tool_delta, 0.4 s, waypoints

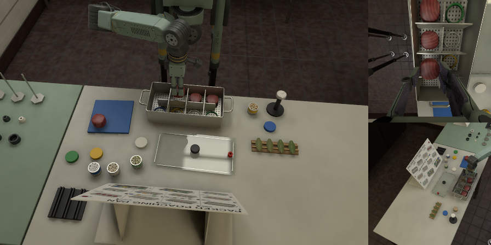R -20 829 749, 0 100 0, -10 0 -99, 44. Base. Camera 933, 0 82 57, 100 0 0

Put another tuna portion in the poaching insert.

R500500527500500500499 B500500500
